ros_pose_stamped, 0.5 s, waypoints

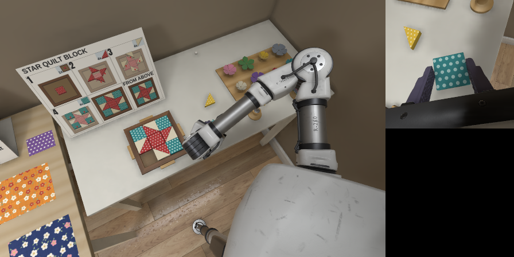R 484 273 72, 67 -16 -73, -23 -97 1, 53. Base. Camera 143 273 814, 38 10 -92, 32 -95 3
pose: {position: {x: 0.4842, y: 0.2731, z: 0.0720}, orientation: {x: 0.923, y: -0.106, z: 0.367, w: 0.046}}
gripper: {position: 0.0528}
base: {forward: 0.0000, left: 0.0000, turn_left: 0.000}

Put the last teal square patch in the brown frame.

pose: {position: {x: 0.3762, y: 0.3911, z: 0.0746}, orientation: {x: 0.914, y: 0.166, z: 0.365, w: -0.062}}
gripper: {position: 0.0430}
